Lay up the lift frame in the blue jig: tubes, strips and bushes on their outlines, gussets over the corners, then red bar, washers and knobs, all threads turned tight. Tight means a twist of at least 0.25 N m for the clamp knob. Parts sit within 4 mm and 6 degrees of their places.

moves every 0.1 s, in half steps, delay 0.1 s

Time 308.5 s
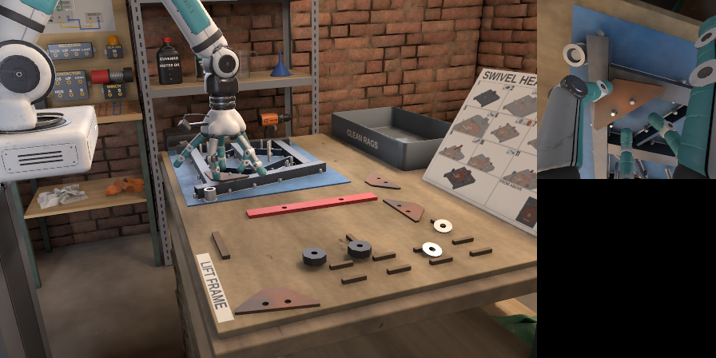C520 R473589509497600496536505593067t500457647i613463629m524533646r476533647l387463629e421444485

R500482498t500504500
R501462492502502498500
R507462463503506496500t500502499
R513474431505508495500t500499499
R520484416505510495500
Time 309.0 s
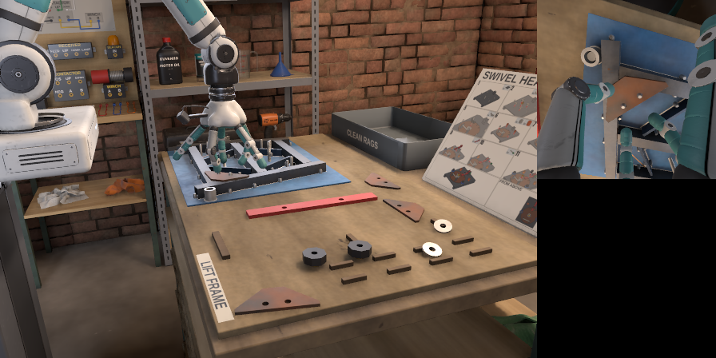C520 R475583504499600498539503592065t500461647i613463629m524533646r476533647l387463629e416442482

R521490410503510494500
R522494408503510494500t500499500
R522496406505512495500
R522496404505512495500
R523496403503512494500
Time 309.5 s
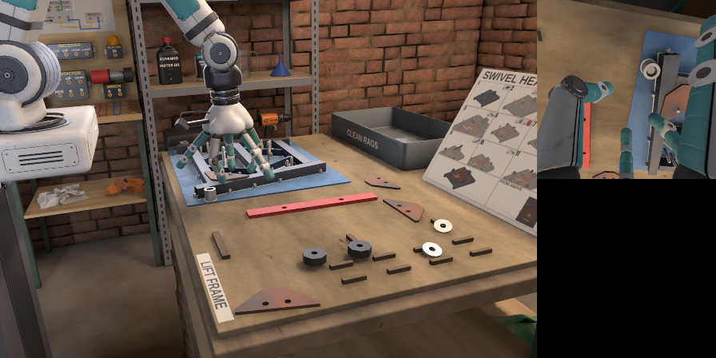C520 R481581479503600503548496588066t500459646i613463629m524533646r476533647l387463629e414440472

R523498401503512493500
R523498399503512493500
R526498397503512494500
R526498397505512495500
R524500397505512495500
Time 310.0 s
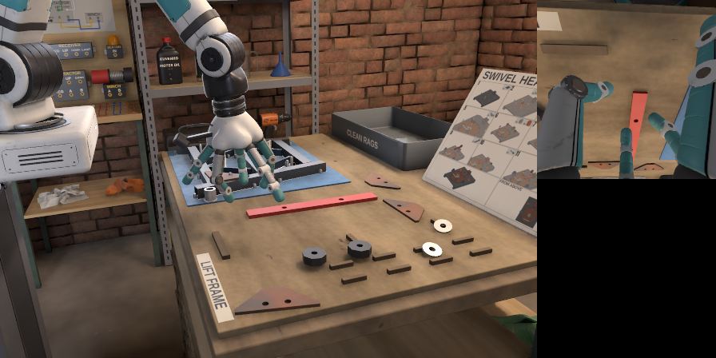C520 R488581452509599507557489581066t500459646i613463629m524533646r476533647l387463629e417441462

R523500399505512495500
R523498399505512495500
R523498399505512495500
R525498399505514495500
R525500401505512495500
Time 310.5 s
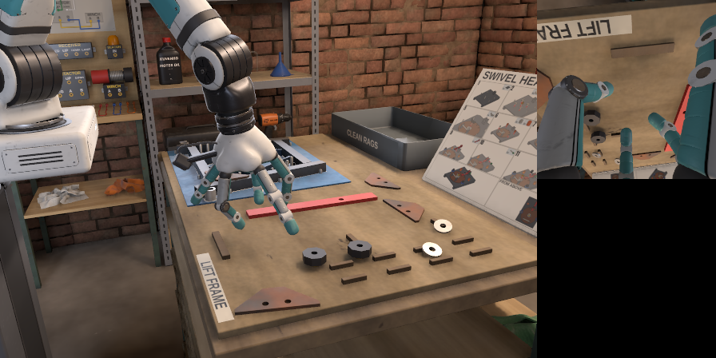C520 R496580423515598512566481573066t500459646i613463629m524533646r476533647l387463629e422445449

R522502404505512495500
R522502406505512495500
R522504408505510495500
R521506410505510495500
R520510414505510495500
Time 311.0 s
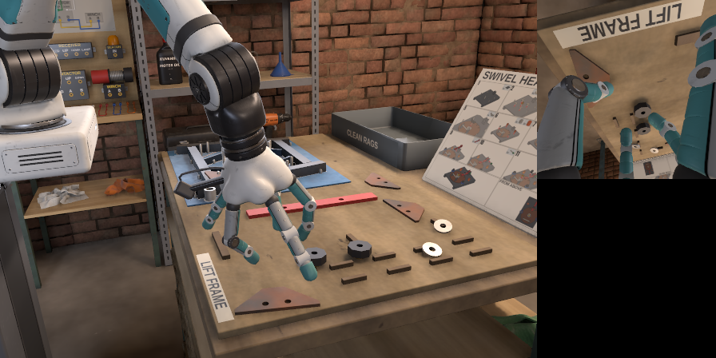C520 R504582394521596517573473563066t500459646i613463629m524533646r476533647l387463629e429455432

R517516422505510497500
R513522441505508497500
R509524465
R503514484500502498500
hold
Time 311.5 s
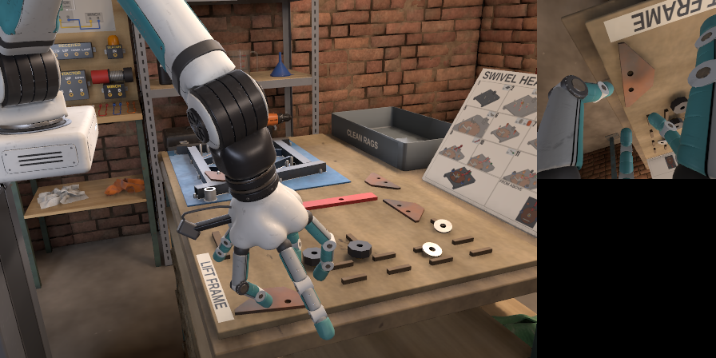C520 R507587380524595519575469558066t500459646i613463629m524533646r476533647l387463629e433464422

R498498502
hold
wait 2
R497496504
hold
R497498504
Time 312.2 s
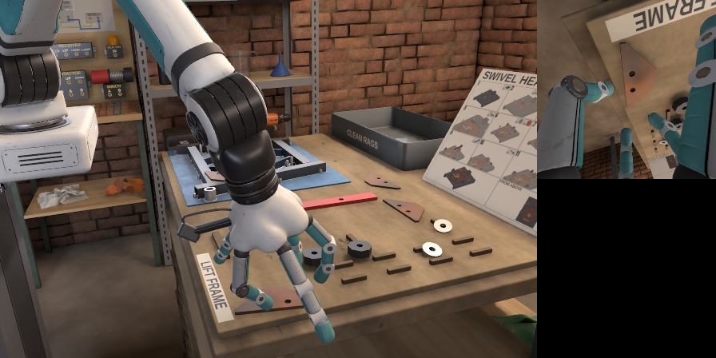C520 R507587380525595519575469558066t500459646i613463629m524533646r476533647l387463629e433464422

hold
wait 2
Rt500503500m498498500r503497500
R498500502t500507500m496495500r505494500
Rt500510500m494492500r506492500
R497502504t500511500m493491500r507490500
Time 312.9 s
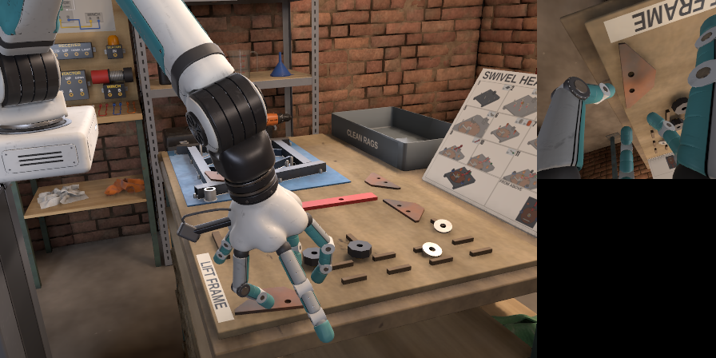C520 R507588381525595519575469558054t500465646i613463629m521529647r479528647l387463629e433464422

R495502503500502500500t500511500m493490500r507490499
R496506501t500511500m493490500r507490499
R496516501t500510500m494491500r504495500
R497526504t500505500m497496500r503496500
R498526502t500501499m499499499r501499499
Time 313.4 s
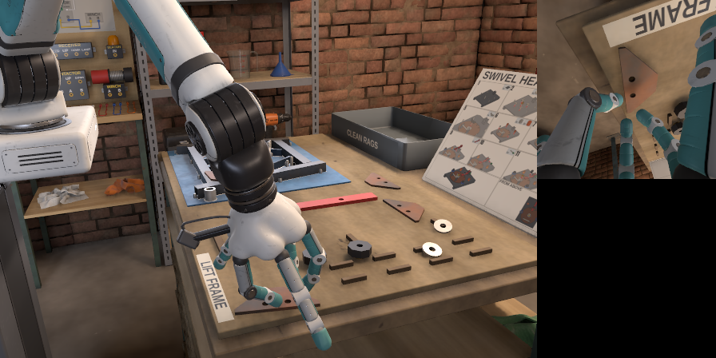C520 R507591381525595519576469557026t500480647i613463629m512517647r487518647l387463629e434465422

R498522502t500507497i498501502m496495497r504494497l502501502
R498512502t500501500i500501500m499498500r501499500l499500500
R498502502t500502499m499498499r501499499l500500501
Rt500508495i497501503m495493496r505493496l504501503
Rt500499501i501499499m500500501r500500501l501500500
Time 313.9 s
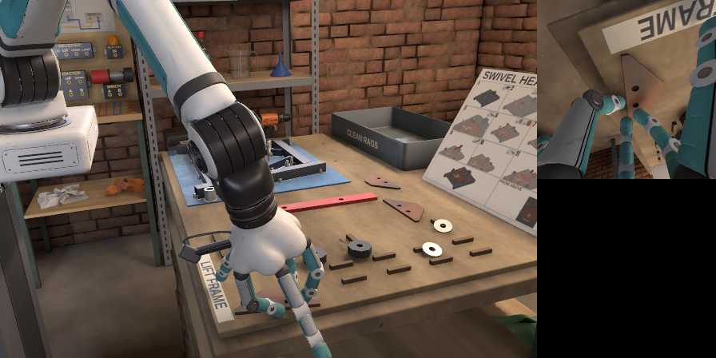C520 R507595381525595519576469557016t500485644i612464630m509513645r490514645l389464631e435468420

R497498504t500501500i500499500m499499500r500499500l500500499
R497498516t500505498i498500502m497496498r503496498l503501502
R495498528t500497502i501500498m502503502r499502502l498499499
R493496535i502500498m502503502l499500500
R493498537t500492504l497499498
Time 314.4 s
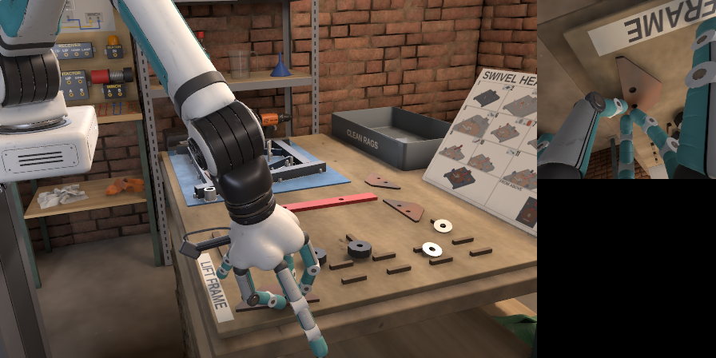C520 R506595385525595519576469557012t500486644i610464631m508511645r492512645l389464631e435466422

R493498537t500495502
R495498536t500496502
R494494533
R495486528
R497472518
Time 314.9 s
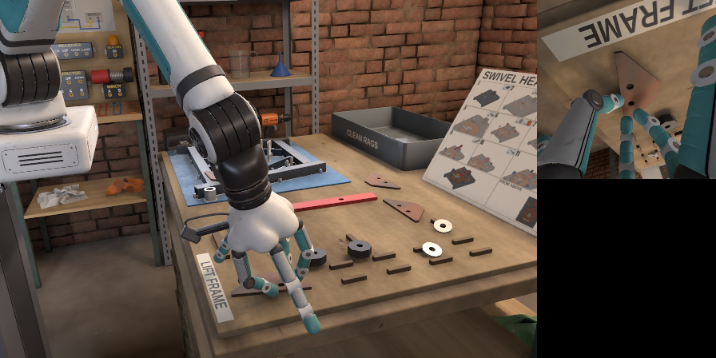C520 R505594394525595518576469557020t500480648i613463629m510514646r490514647l387463629e434462427

R497466507
R498476502t500502499
hold
R500496500t500502499
hold
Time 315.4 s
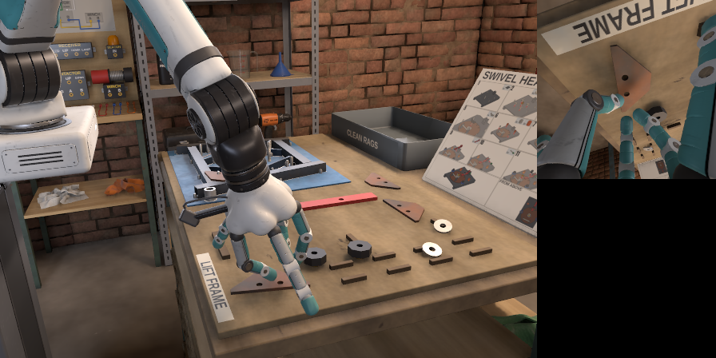C520 R505589395525595519576469557020t500481647i613463629m510514646r490514647l387463629e432459429

hold
hold
R498484500501512504500t500497500m502503500r498503500
R496470499504528509500t500494500m504506500r496506500
R496470501506544513500t500491500m506508500r494508500
R496482501507556516500t500490500m507510500r493509500
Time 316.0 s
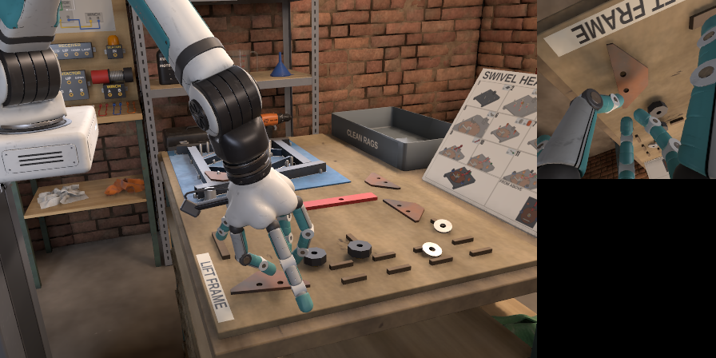C520 R505586395523596517585472545027t500478647i613463629m512517646r488518647l387463629e431457431

R496490499509562518500t500489500m507510500r493510500
R494494497509566518500t500489500m507510500r493510500
R494498499509568518500t500488500m507510500r493510500
R494498499507570518500t500488500m507510500r493510500
R496498499505570517500t500489500m507510500r492510500
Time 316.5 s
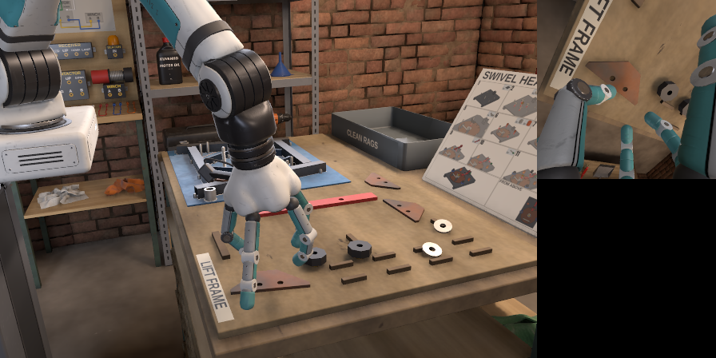C520 R503584394515598513598487484062t500460647i613463629m522531646r478531647l387463629e431457433

R496498499503570517500t500489500m507510500r492510500
R494498499503572517500t500489500m507510500r493510500
R494498499501572515500t500489500m507510500r493510500
R496498499499570514500t500489500m508510500r493510500
R496498499500568512500t500490500m507508500r494508500
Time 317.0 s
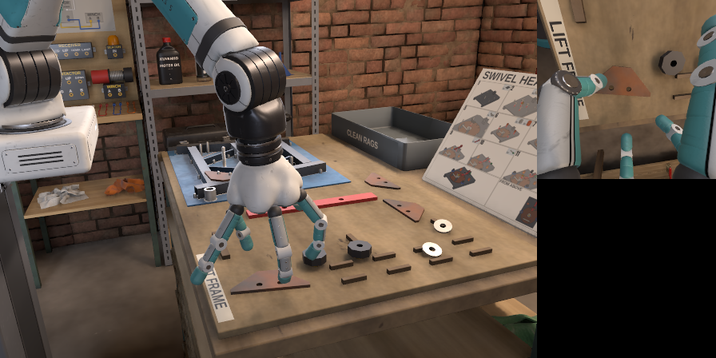C520 R502584394507599508567501426097t500443647i613463629m533546646r467546647l387463629e433457434

R494502499498566512500
R494506499498562512500m502503500
R496512499499550508500
R496516499497536506500
R498510502498518502500
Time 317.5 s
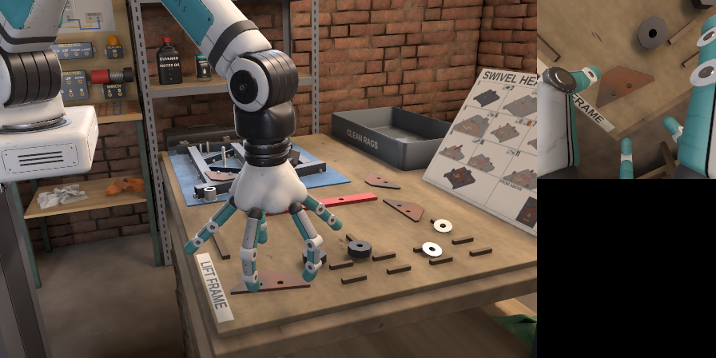C520 R501586393500600504517504402113t500435647i613463629m538552647r462552647l387463629e436459434

R498502502
R498498502500500500500
hold
hold
R496514501
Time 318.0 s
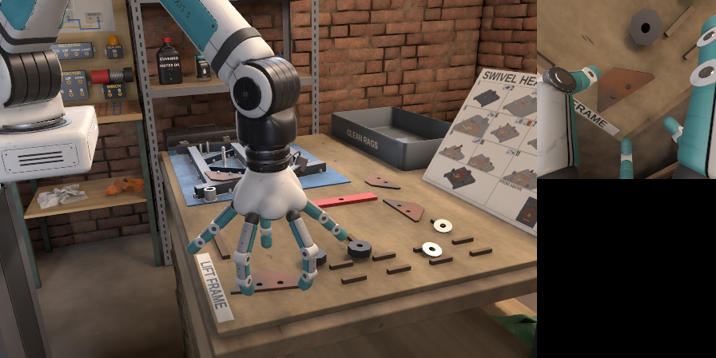C520 R502587393499600504512504401113t500435647i613463629m538552647r462552647l387463629e436460434

R494528501
R494536501502502498500
R496534501
R498528500500500500500
R498520500
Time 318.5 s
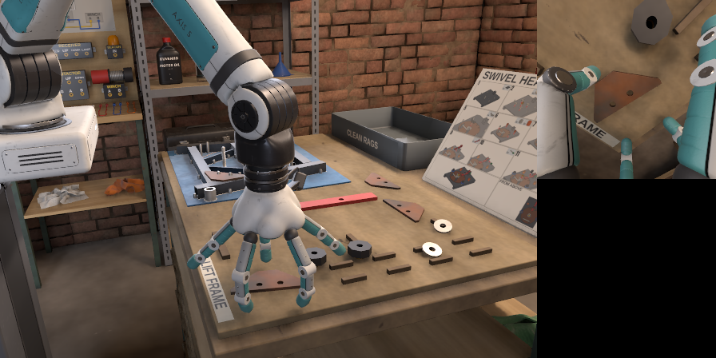C520 R501596393500600505511505401113t500435647i613463629m538552647r462552647l387463629e439464431

R498514502
Rr500502500
hold
Rr500503501
R496512501t500502500m499498501r503499501
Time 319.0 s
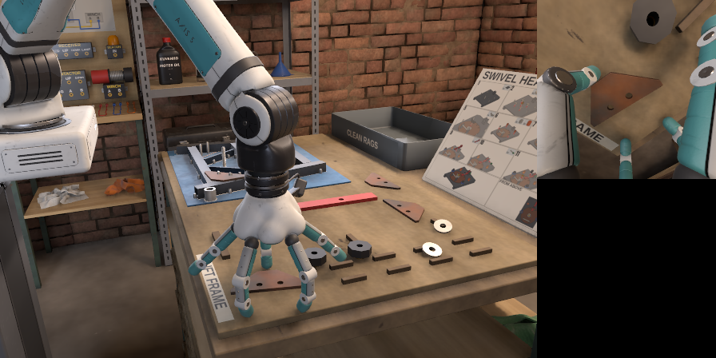C520 R501596393500600502511502401112t500435647i613463629m537552646r461551646l387463629e439464431

Rt500506500m497495501r505496501
Rt500509500m494492501r507493501
Rt500510500m492490501r509491501
Rt500496499m492490500r509491500
Rm492491500r509491500
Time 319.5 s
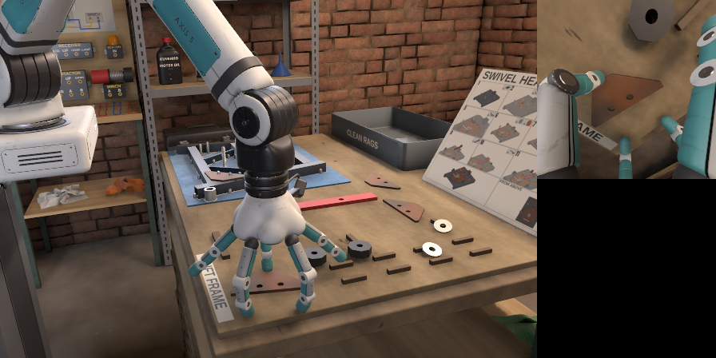C520 R501596392500600502511501401102t500443647i613463629m536548647r463548646l387463629e439464431

Rm492491500r508491501
Rt500497500m492490500r508491501
Rm493490500r508491500
Rm493490500r507491500
R497512507m493490500r507490500
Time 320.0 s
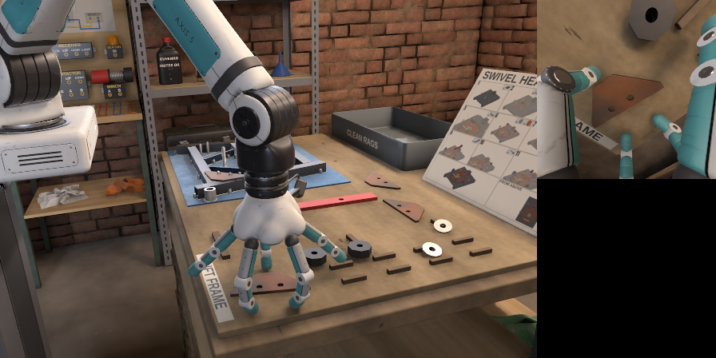C520 R501596392500600502511502401093t500436646i613463629m528539646r470541646l387463629e439464431

Rm493490500r507491500
Rm493490500r507491500
Rm493491500r507491500
Rm493491500r506491500
Rm493491500r506491500
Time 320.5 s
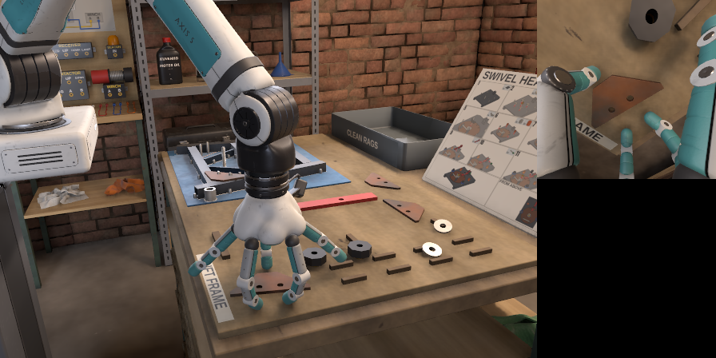C520 R501596392500600502512502401076t500436646i613463629m519527646r477533646l387463629e439464431

Rm498496500r506491500
Rm498496500r506491500
Rm498497501r506492501
Rt500505500i499500501m499498500r499500500
Rt500517499i496501504m494491496r504495497l502501502
